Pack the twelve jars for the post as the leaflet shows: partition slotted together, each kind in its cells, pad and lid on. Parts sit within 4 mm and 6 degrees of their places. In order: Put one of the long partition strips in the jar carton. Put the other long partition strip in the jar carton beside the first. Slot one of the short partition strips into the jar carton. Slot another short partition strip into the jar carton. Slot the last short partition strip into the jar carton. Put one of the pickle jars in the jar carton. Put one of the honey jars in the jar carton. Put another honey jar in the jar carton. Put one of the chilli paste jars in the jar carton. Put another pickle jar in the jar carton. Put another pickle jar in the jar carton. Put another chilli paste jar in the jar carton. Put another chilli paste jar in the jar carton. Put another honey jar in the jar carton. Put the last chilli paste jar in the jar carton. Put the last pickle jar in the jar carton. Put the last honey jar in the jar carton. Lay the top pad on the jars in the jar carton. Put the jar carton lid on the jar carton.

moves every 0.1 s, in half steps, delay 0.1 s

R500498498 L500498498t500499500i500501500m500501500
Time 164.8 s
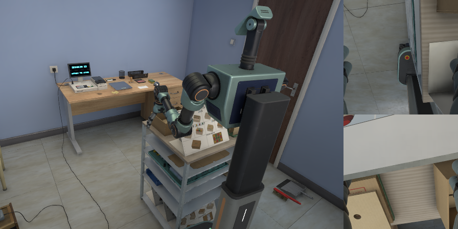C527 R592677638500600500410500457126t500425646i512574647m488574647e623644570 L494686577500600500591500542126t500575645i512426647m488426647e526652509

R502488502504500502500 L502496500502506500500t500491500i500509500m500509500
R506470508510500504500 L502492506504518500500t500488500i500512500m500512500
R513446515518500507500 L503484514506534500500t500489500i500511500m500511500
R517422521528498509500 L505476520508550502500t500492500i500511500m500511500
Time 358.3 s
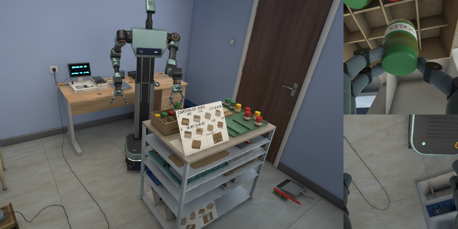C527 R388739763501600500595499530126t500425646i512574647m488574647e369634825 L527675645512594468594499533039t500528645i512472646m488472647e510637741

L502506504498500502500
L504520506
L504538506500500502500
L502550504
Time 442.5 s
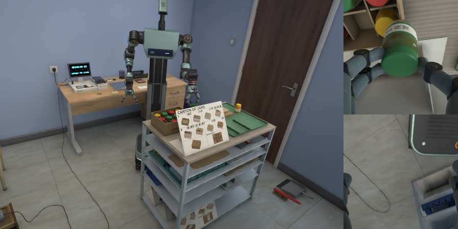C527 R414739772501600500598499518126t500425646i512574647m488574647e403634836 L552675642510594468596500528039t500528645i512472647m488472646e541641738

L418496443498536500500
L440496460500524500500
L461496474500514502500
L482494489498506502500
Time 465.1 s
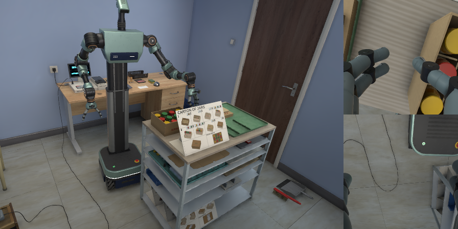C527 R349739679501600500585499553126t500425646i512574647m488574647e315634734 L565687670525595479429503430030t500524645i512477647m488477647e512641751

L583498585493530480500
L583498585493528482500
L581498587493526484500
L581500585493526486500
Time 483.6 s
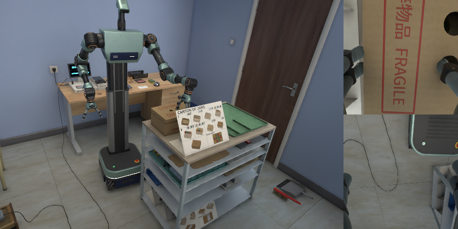C527 R349739679501600500585499553126t500425646i512574647m488574647e315634734 L535687631479597485444500583089t500554646i512448647m488447646e502638706

L494506510490500500500
L498510504
L500512500
L500512498
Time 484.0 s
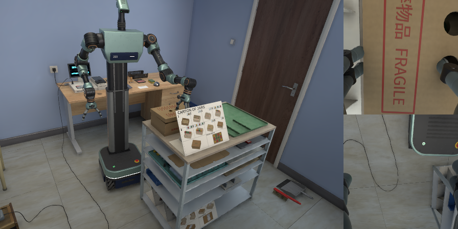C527 R349739679501600500585499553126t500425646i512574647m488574647e315634734 L534689632480596480444505582089t500554646i512448647m488447646e501640709

L500514498502500502500
L500518500504500502500
L500520500506500502500
L500520500506500504500
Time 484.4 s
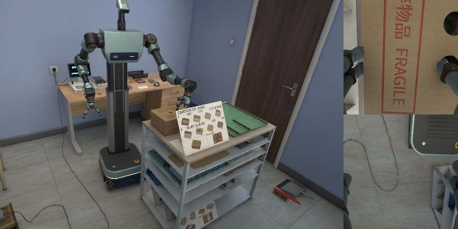C527 R349739679501600500585499553126t500425646i512574647m488574647e315634734 L534693631479596482444503583089t500554646i512448647m488447646e501638706

L498516502
L498514502
hold
hold
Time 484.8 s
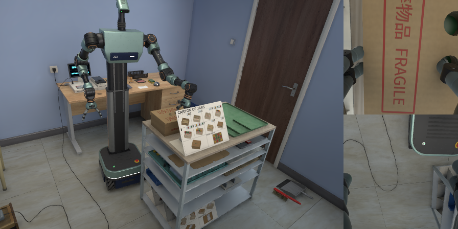C527 R349739679501600500585499553126t500425646i512574647m488574647e315634734 L534697631477596484444500583089t500554646i512448647m488448646e501638705

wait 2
Lt500492501i500506501m500506501
Lt500499500i500500501m500500501
Lt500501500i500498500m500498500
Lt500503500i500498500m500498500
Lt500504500i500497500m500497500
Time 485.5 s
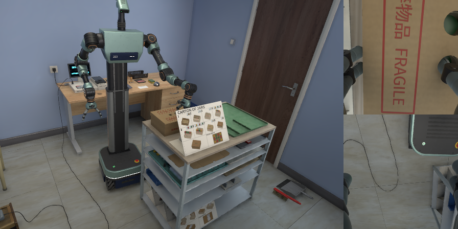C527 R349739679501600500585499553126t500425646i512574647m488574647e315634734 L534697631477596484444500583094t500556646i512445647m488445646e501638705

Lt500507500i500494500m500494500
Lt500505500
hold
Li500499500m500499500
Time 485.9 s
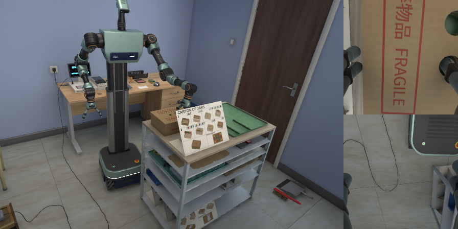C527 R349739679501600500585499553126t500425646i512574647m488574647e315634734 L534697631477596484444500583105t500562646i512440647m488439647e501638705

hold
L500492502
L500482502
L498470502
L498462502
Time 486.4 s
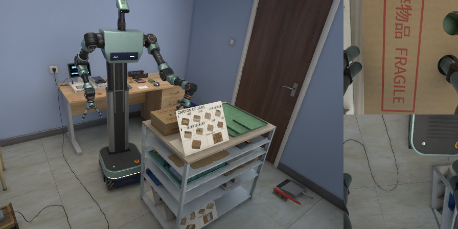C527 R349739679501600500585499553126t500425646i512574647m488574647e315634734 L534695631477596484444500583106t500562646i512440647m488439647e501638706

L497458514
L497454534
L498450558
L495436578
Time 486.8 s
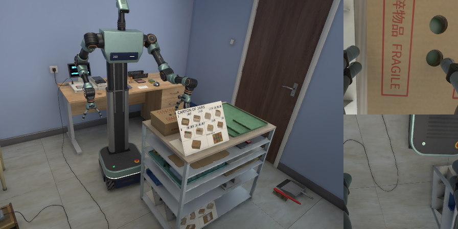C527 R349739678501600500585499553126t500425646i512574647m488574647e315634734 L534685636477596484443500582106t500562646i512440647m488439647e503641713

L495430586
L495432584
L493444570
L494460550
